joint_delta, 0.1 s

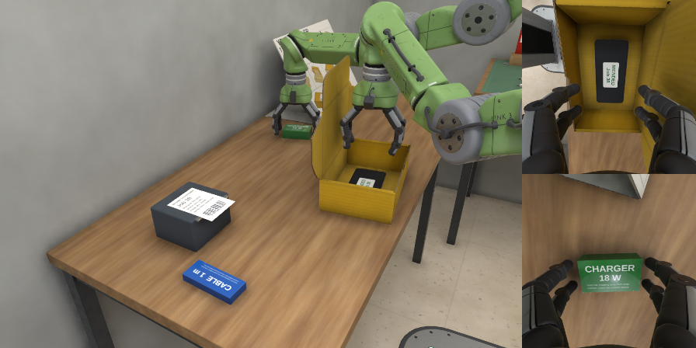R joints 11 37 23 27 146 106 -57, 640 -312 21, 0 0 -100, -98 -20 0, 103, tips 18 -59 146, 18 60 147, -18 60 147, -18 -59 147. L joints -46 -14 64 66 111 158 -19, 359 -95 117, 0 0 -100, 100 6 0, 83, tips 18 50 147, 18 -50 147, -18 -50 147, -18 50 147. Torso joints 683. Base. Camera 169 749 512, 43 -76 -48, -88 -47 -5

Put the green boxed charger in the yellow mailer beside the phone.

R500500497501503495502501t500500500i500500500m500500500r500500500 L500500500500500500500501t500500500i500500500m500500500r500500500 B500500500
